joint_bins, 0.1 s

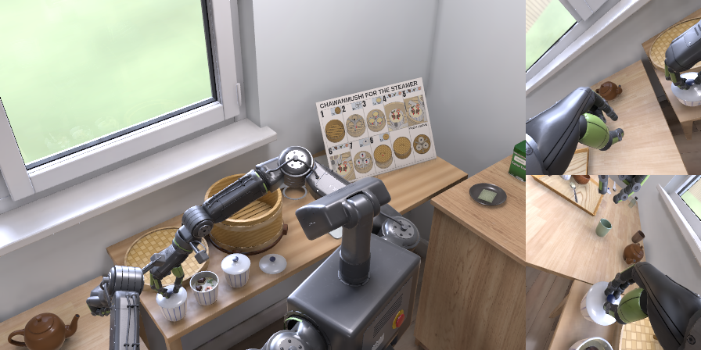R joints 110 2 -111 79 105 -39 16, 492 153 98, -1 1 -100, 50 87 0, 9, tips 15 34 124, 24 57 126, 6 59 126, -10 43 56, -22 42 51. L joints 115 75 -93 115 81 -78 42, 460 330 191, 0 0 -100, -100 1 0, 7, tips 15 -31 124, 15 -62 126, 7 -44 74, -10 -40 66, -21 -39 59. Torso joints 308. Base. Camera -427 759 1263, 54 -59 -60, -76 -65 -5

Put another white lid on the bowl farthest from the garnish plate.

128 128 128 128 128 128 128 0 127 124 129 129 131 129 128 130 130 128 128 128 128 128 128 128 128 128 128 128 128 128 19 128 128 128 128 128 128 128 128 128 128 128 128 128 128 128 128 128 128 128
